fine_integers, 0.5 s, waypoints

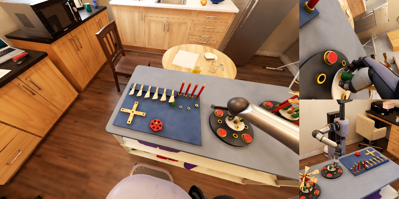R 487 -361 74, -18 -27 -95, 86 -51 -2, 25, tips 13 19 105, 20 57 105, 5 57 106, -8 36 48. Base. Camera 122 14 606, 58 14 -81, 23 -97 0
48732,-36123,7433,25734,14710,-4363,2528,1263,1892,10462,2013,5689,10530,525,5670,10564,-814,3562,4750,0,0,0

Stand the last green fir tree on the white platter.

49076,-34365,8792,25965,14538,-4232,3634,1261,1492,10462,2011,6357,10530,526,6408,10559,-808,3349,5545,-1,-24,0
